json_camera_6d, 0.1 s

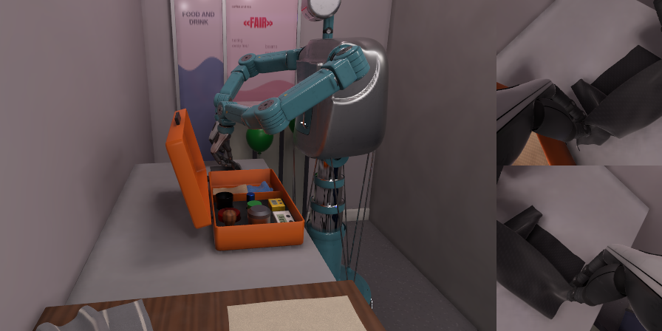R -104 -68 1679, 49 83 26, -86 50 3, 0, tips 15 40 126, 21 51 126, 4 48 126. L -78 -12 1498, 47 78 42, 86 -50 -4, 0, tips 14 -39 125, 21 -50 125, 4 -49 126. Base. Camera 1340, 0 -95 -31
{"right": {"position": [-0.104, -0.068, 1.679], "rotation": [0.100, 0.239, -0.966, -0.863, 0.503, 0.035], "gripper": 0.000, "thumb": [0.015, 0.040, 0.126], "index": [0.021, 0.051, 0.126], "middle": [0.004, 0.048, 0.126]}, "left": {"position": [-0.078, -0.012, 1.498], "rotation": [-0.180, -0.381, 0.907, 0.863, -0.504, -0.041], "gripper": 0.000, "thumb": [0.014, -0.039, 0.125], "index": [0.021, -0.050, 0.125], "middle": [0.004, -0.049, 0.126]}, "base": [0.000, 0.000, 0.000]}

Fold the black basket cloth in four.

{"right": {"position": [-0.116, -0.057, 1.679], "rotation": [0.099, 0.241, -0.965, -0.851, 0.524, 0.043], "gripper": 0.000, "thumb": [0.017, 0.054, 0.121], "index": [0.020, 0.042, 0.123], "middle": [0.005, 0.043, 0.124]}, "left": {"position": [-0.090, -0.002, 1.499], "rotation": [-0.183, -0.380, 0.907, 0.850, -0.525, -0.049], "gripper": 0.000, "thumb": [0.016, -0.054, 0.120], "index": [0.020, -0.042, 0.122], "middle": [0.005, -0.044, 0.123]}, "base": [0.000, 0.000, 0.000]}
